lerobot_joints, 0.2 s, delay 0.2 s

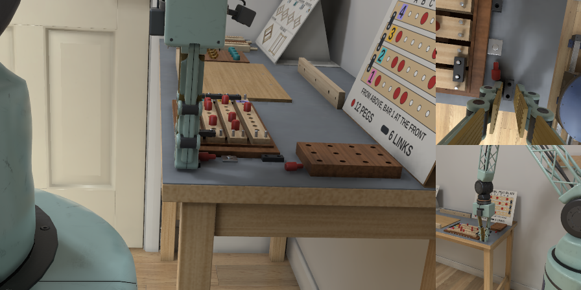R joints 21 39 128 1 13 70, 584 -207 26, 0 0 -100, -100 1 0, 21. Torso joints 105. Camera -285 -147 327, 94 -12 -32, -10 -99 6
{"j1.pos": 20.6, "j2.pos": 38.6, "j3.pos": 128.2, "j4.pos": 0.5, "j5.pos": 13.3, "j6.pos": 69.6, "grip.pos": 12, "t1.pos": 104.5}

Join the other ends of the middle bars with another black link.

{"j1.pos": 20.6, "j2.pos": 38.7, "j3.pos": 128.3, "j4.pos": 0.5, "j5.pos": 12.9, "j6.pos": 69.7, "grip.pos": 0, "t1.pos": 104.6}
